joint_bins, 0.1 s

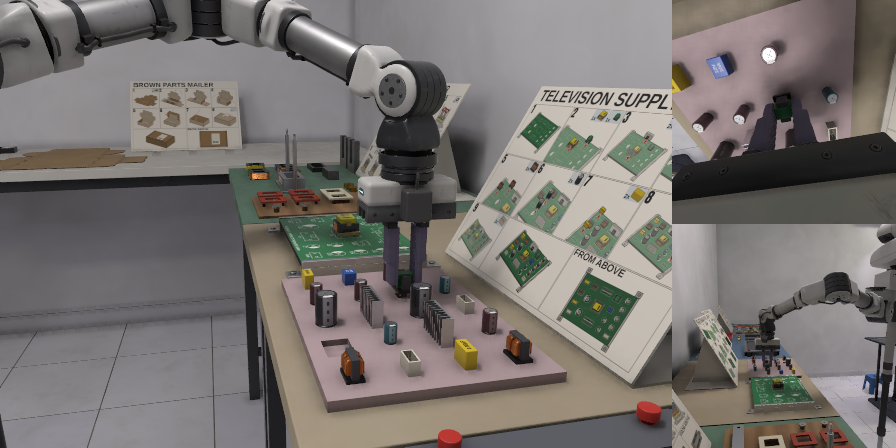R joints -52 107 109 101 76 69 -145, 751 43 41, 0 0 -100, 98 20 0, 20. Torso joints 613. Base. Camera 659 -623 279, 1 97 -25, 100 -1 0

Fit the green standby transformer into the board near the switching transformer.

126 131 123 128 124 132 138 0 128 128 128 128
